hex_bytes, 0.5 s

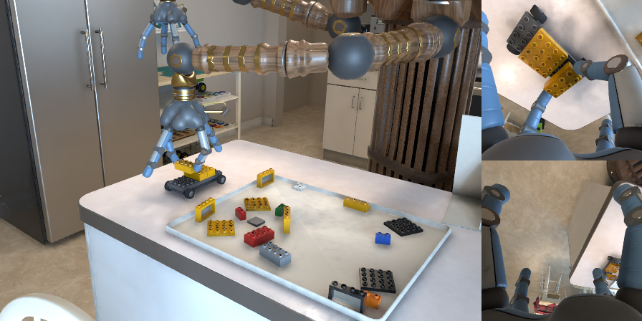R -256 206 1683, 0 100 0, 37 0 -93, 195, tips 0 -110 179, 109 0 179, 0 109 179, -109 0 179. L -147 439 1173, 0 100 0, 77 0 -63, 60, tips 0 40 179, 132 0 168, 0 -40 179, -138 0 164. Base. Camera 1439, 0 35 94, 100 -1 0

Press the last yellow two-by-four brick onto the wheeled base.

8008008008008008000008008008008008008008008008008008008007F78157FF800800800C44800800800800800800800800800800800800800800800
